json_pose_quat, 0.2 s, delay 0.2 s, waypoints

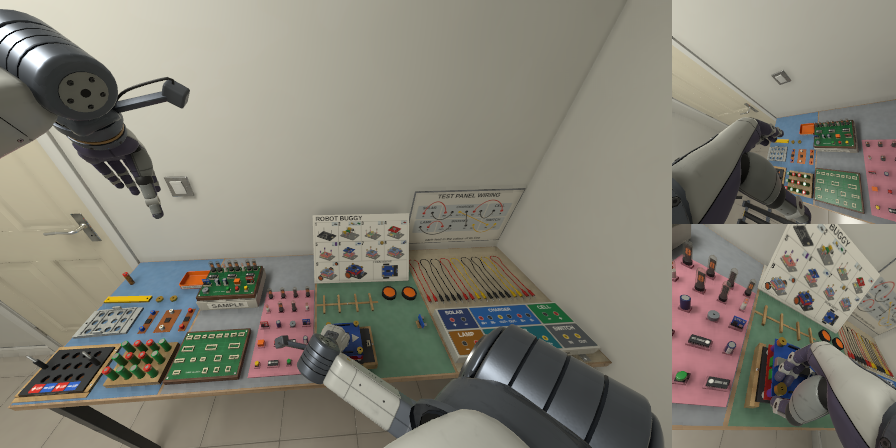R 395 -236 92, 0 0 -100, 59 -81 0, 20, tips 15 29 124, 24 64 125, 7 64 125, -10 40 65, -22 40 58. L 613 -7 589, 0 0 -100, -100 0 0, 96, tips 15 12 123, 21 -106 124, 4 -106 125, -13 -107 122, -28 -104 102. Base. Camera 120 -53 787, 65 -50 -57, -61 -80 0
{"right": {"position": [0.395, -0.236, 0.092], "rotation": [0.000, -0.950, -0.312, 0.002], "gripper": 0.020, "thumb": [0.015, 0.029, 0.124], "index": [0.024, 0.064, 0.125], "middle": [0.007, 0.064, 0.125], "ring": [-0.010, 0.040, 0.065], "little": [-0.022, 0.040, 0.058]}, "left": {"position": [0.613, -0.007, 0.589], "rotation": [0.000, 0.708, -0.707, 0.000], "gripper": 0.096, "thumb": [0.015, 0.012, 0.123], "index": [0.021, -0.106, 0.124], "middle": [0.004, -0.106, 0.125], "ring": [-0.013, -0.107, 0.122], "little": [-0.028, -0.104, 0.102]}, "base": [0.000, 0.000, 0.000]}

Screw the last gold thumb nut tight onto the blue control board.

{"right": {"position": [0.395, -0.237, 0.092], "rotation": [0.003, -0.777, -0.630, 0.001], "gripper": 0.019, "thumb": [0.014, 0.029, 0.124], "ring": [-0.010, 0.040, 0.066], "little": [-0.021, 0.039, 0.059]}, "left": {"position": [0.613, -0.008, 0.590]}}
